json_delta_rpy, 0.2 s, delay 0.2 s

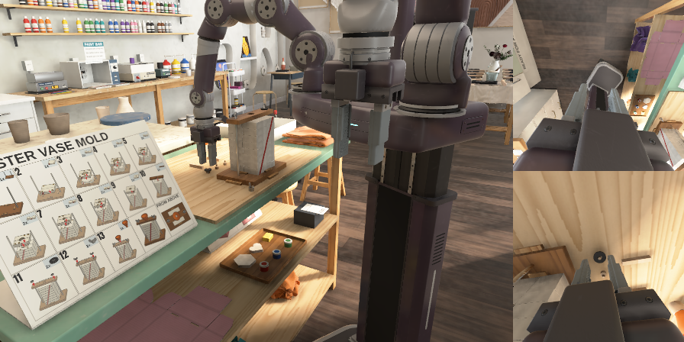R 275 -491 917, -1 1 -100, 48 -88 -1, 34. L 340 289 1156, -1 -1 -100, 35 -94 0, 42. Base. Camera 700 655 1307, -45 -83 -34, -88 48 -3

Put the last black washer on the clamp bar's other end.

{"right": {"position": {"x": 1.1, "y": -0.7, "z": -10.5}, "rotation": {"roll": -0.8, "pitch": -0.4, "yaw": 0.5}}}
